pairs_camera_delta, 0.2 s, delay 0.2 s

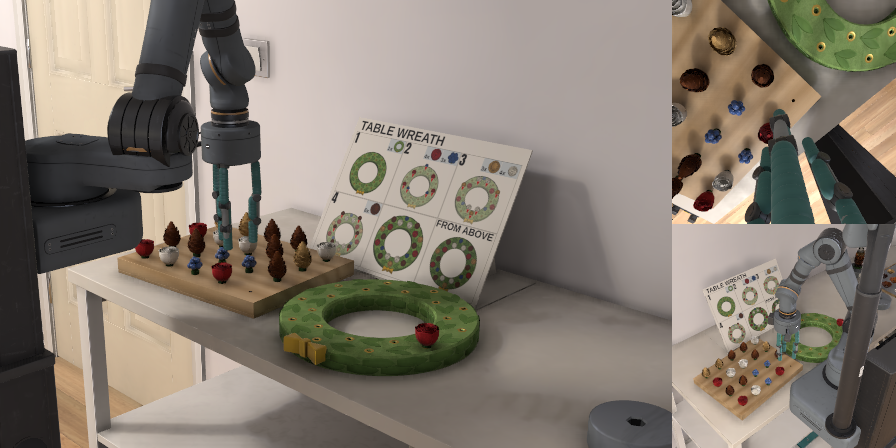R -177 21 1677, 1 96 29, 71 20 -67, 49. Camera 649, 1 -95 -30

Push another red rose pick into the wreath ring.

position x=-27 y=+9 z=+26 rotation rx=+0.2 ry=-0.2 rz=+0.5
